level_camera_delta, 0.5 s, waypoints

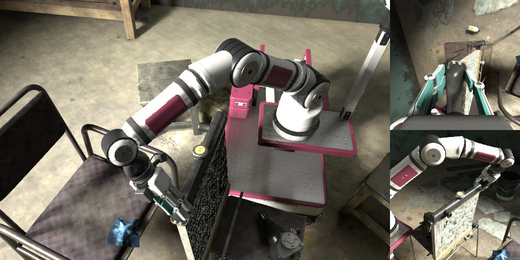R -57 813 409, 48 86 -18, -81 51 29, 44. Camera 1696, -1 77 64, 100 1 0

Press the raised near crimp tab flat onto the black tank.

R501498500500500499498
